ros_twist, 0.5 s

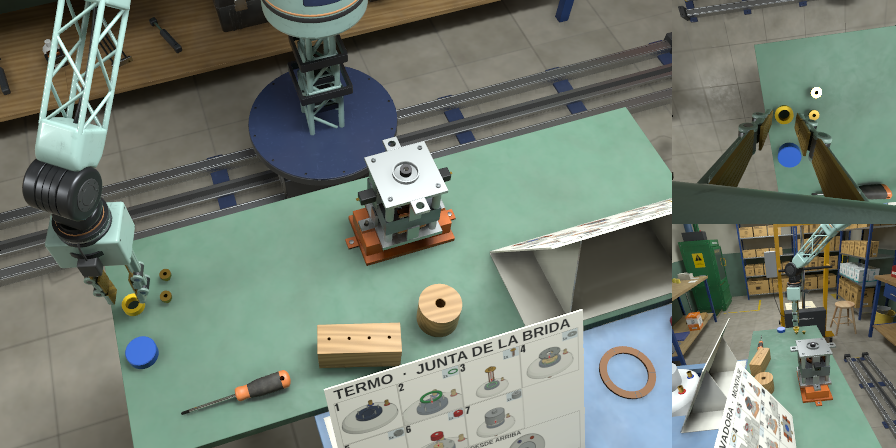R 806 -604 67, 0 0 -100, 26 97 0, 46. Base. Camera 1534 -377 1286, -52 14 -85, 30 95 -3

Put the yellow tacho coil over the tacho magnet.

twist: {linear: {x: 0.002, y: 0.002, z: -0.049}, angular: {x: 0.00, y: 0.00, z: 0.00}}
gripper: {position: 0.062}
cmd_vel: {linear: {x: 0.000, y: 0.000}, angular: {z: 0.000}}
